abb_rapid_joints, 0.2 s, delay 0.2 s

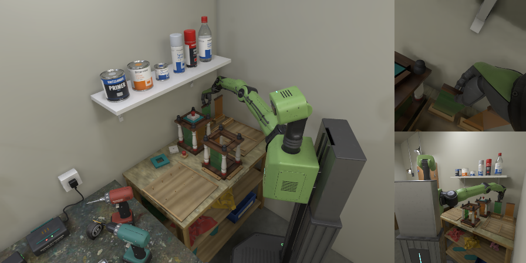R joints -61 120 29 45 151, 518 -714 216, 11 11 -99, 84 -54 3, 9, tips 15 33 125, 24 57 126, 6 57 126, -10 40 66. Torso joints 596. Base. Camera 220 766 1067, 20 -79 -58, -98 -21 -5
MoveAbsJ [-60.5,120.0,29.0,45.0,151.5], vmax, fine, tool0;
g_MoveTo 9.0;
Set_thumb [15.1,33.1,124.6];
Set_index [24.1,56.9,125.8];
Set_middle [6.1,57.4,125.6];
Set_ring [-9.9,40.1,65.7];
Set_torso [595.6];
Set_base [0.0,0.0,0.0];

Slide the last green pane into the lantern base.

g_MoveTo 0.0;
Set_thumb [17.1,55.7,117.1];
Set_index [22.0,47.9,121.5];
Set_middle [5.7,46.8,120.6];
Set_ring [-9.9,40.2,60.7];
